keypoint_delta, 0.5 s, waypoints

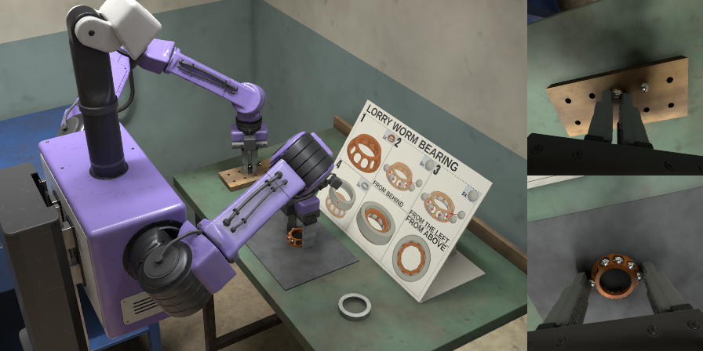R 78 1030 1281, 0 100 0, 49 0 -87, 68. L -46 1020 1561, 0 100 0, 100 0 6, 12. Base. Camera 1911, 0 56 83, 100 1 0

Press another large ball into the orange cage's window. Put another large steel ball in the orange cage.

R500502500504500494496500507 L500500501496500499505500499 B500500500
